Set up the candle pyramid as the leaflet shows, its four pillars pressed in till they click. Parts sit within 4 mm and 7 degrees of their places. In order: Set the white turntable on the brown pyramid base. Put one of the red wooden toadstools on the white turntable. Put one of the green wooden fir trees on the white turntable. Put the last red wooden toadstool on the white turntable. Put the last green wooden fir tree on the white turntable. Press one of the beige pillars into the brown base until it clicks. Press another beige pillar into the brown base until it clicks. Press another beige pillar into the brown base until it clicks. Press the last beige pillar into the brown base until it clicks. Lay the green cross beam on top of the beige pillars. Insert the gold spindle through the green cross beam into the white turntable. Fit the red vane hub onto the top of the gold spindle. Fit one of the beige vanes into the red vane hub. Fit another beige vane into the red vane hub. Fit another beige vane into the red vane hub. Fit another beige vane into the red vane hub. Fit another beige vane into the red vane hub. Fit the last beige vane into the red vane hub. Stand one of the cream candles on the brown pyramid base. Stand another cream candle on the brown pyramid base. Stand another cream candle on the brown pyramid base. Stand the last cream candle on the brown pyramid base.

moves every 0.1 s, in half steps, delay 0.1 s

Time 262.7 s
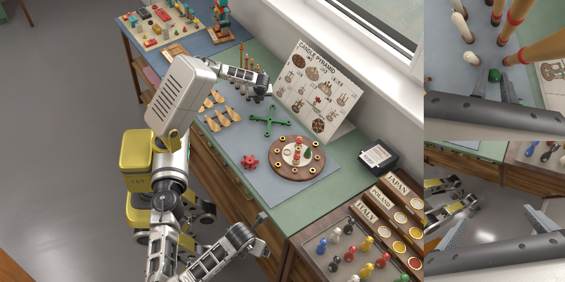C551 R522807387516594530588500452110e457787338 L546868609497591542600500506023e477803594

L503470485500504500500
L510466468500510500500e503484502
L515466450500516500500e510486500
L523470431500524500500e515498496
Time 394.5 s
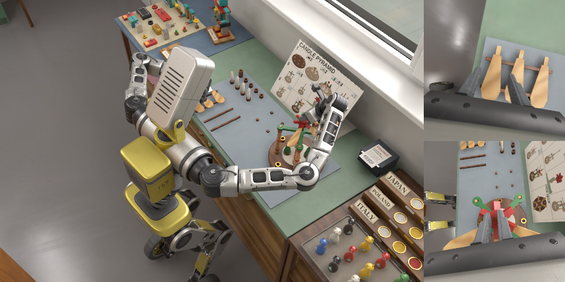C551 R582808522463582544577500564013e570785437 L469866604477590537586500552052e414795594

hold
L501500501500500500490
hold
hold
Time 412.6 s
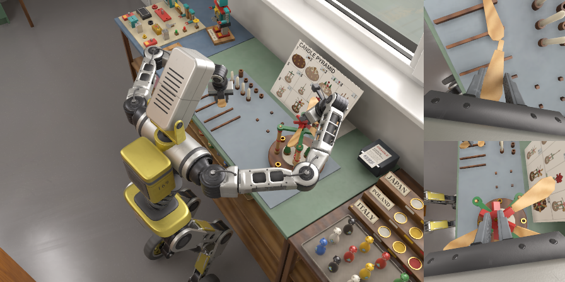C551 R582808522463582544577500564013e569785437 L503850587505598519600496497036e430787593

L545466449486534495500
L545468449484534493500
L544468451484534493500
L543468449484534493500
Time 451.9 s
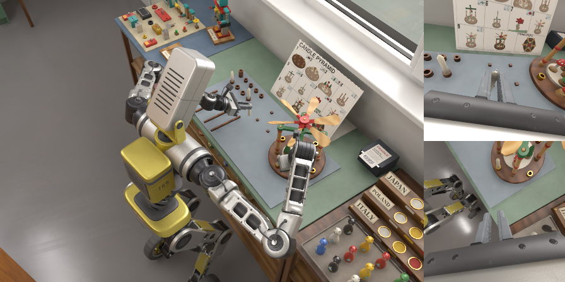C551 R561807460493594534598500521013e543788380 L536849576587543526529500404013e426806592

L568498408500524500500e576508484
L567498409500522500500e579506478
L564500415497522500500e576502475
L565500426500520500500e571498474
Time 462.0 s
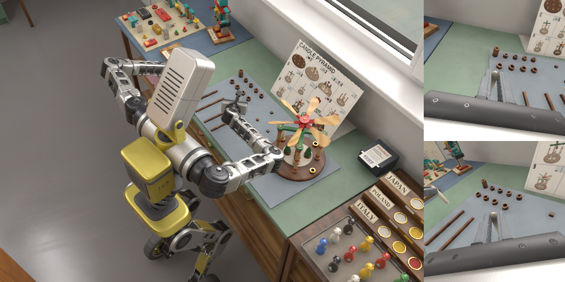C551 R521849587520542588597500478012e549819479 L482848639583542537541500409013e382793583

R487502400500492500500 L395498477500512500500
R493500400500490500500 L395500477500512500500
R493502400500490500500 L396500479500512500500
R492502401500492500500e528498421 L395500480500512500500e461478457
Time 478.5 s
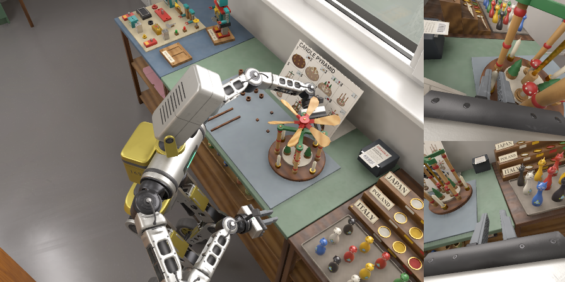C551 R549842433581542542546500411022e469809348 L606854533516543411402500482013e532801570

hold
hold
L499498504
L497496512
L493490523500498500500
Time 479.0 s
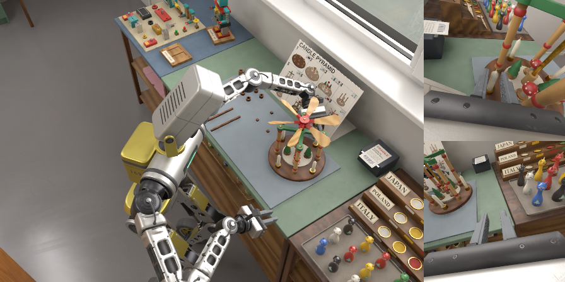C551 R549842433581542542546500411022e469809348 L606854533516543411402500482023e532801570

L486482538500494500500
L475474550502490500500
L460470561504482501500
L447468566504474501500
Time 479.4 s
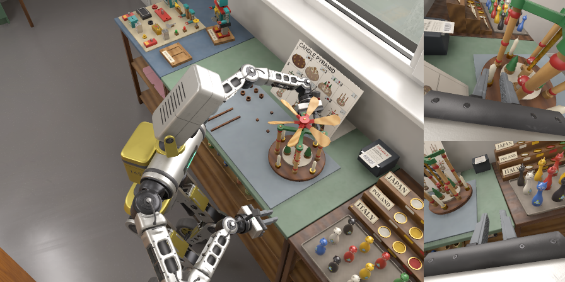C551 R549842433581542542546500411022e469809348 L603850541520543412403500478023e527798575

L438466568503468503500
L434466567503466503500e376464553
L432464569503464503500e373472540
L433468565505466503500
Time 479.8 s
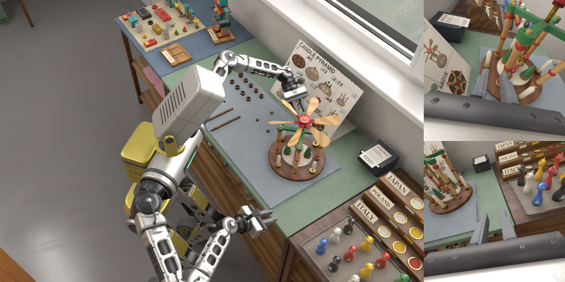C551 R549843433581542542546500411022e469809348 L590843555538546420410499456023e504790588

L440472559504470501500
L453478547504476501500
L468484534502484500500
L482490519502490502500
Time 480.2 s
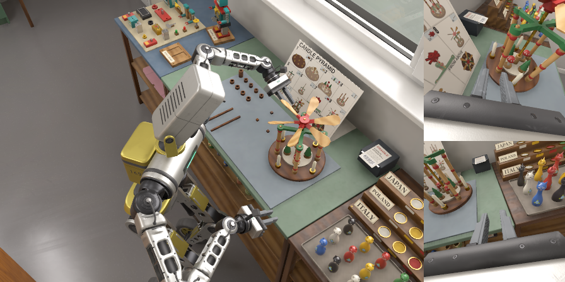C551 R549842433581542542546500411022e469809348 L578837568555549432422500437023e481784592

hold
L500500502500500500500
hold
L500500500
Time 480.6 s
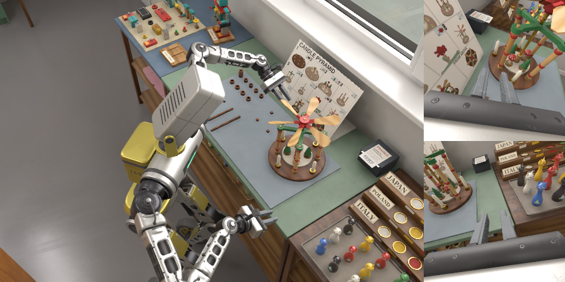C551 R549842433581542542546500411022e469809348 L575836570557550435425500434023e478783591

hold
hold
hold
hold
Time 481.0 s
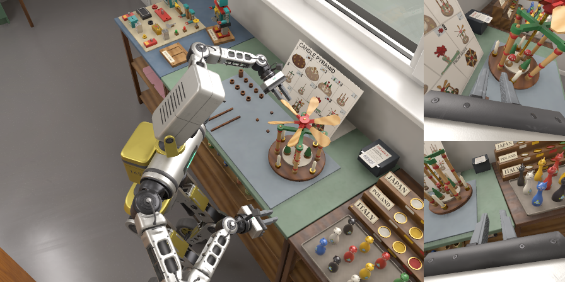C551 R549842433581542542546500411022e469809348 L575836570557550435425500434023e478783591

hold
hold
hold
hold
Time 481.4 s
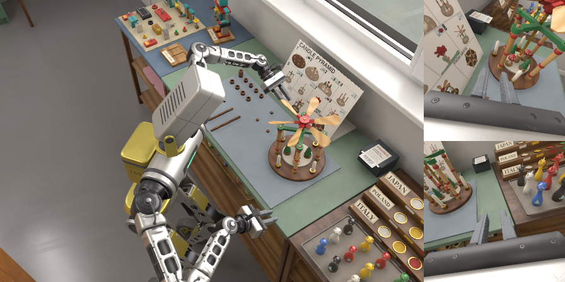C551 R549842433581542542546500411022e469809348 L575836570557550435425500434023e478783591

done
